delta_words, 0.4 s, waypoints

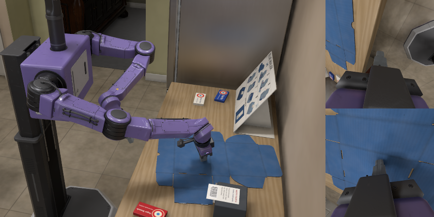R 203 1013 1202, 15 95 29, 30 24 -92, 0. L -114 995 1298, 42 91 -2, -91 42 4, 0. Base. Camera 1031, 2 54 84, 100 -3 0

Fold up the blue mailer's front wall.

R left 61 down 5 away 1 tipaway 0 L right 4 down 30 tipright 6 B500500500
